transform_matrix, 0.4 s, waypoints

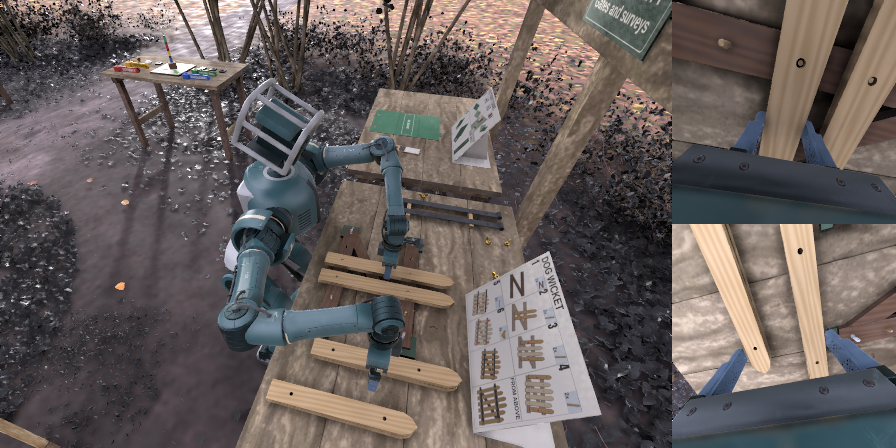R 434 -451 144, 0 0 -100, 0 100 0, 110. L 429 -66 35, 0 0 -100, -1 -100 0, 49. Base. Camera 407 -818 922, -16 71 -68, 97 24 2
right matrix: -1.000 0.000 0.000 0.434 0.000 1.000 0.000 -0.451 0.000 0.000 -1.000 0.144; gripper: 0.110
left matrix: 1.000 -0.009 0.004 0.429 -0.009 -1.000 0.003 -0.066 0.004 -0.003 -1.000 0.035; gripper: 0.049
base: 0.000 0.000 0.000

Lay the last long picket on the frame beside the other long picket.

left matrix: 1.000 -0.001 0.002 0.429 -0.001 -1.000 0.000 -0.066 0.002 0.000 -1.000 0.035; gripper: 0.065
base: 0.001 0.000 0.000
